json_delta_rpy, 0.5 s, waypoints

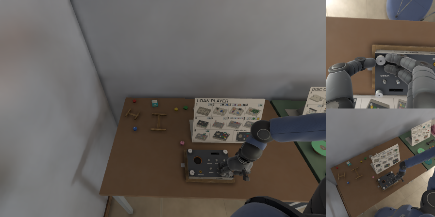R 354 -451 60, 1 1 -100, 28 96 1, 20, tips 0 -22 159, 15 21 160, -15 21 160. Base. Camera 131 -28 924, 66 -15 -74, -23 -97 -1

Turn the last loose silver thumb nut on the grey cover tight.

{"arm": {"position": {"x": 0.2, "y": 0.3, "z": -0.8}, "rotation": {"roll": 0.1, "pitch": 0.1, "yaw": -9.0}, "grip": 0.09, "thumb": {"thumb_x": 0.0, "thumb_y": -0.5, "thumb_z": 0.1}, "index": {"index_x": 0.0, "index_y": -4.1, "index_z": 0.2}, "middle": {"middle_x": 0.0, "middle_y": -9.9, "middle_z": 0.0}}}
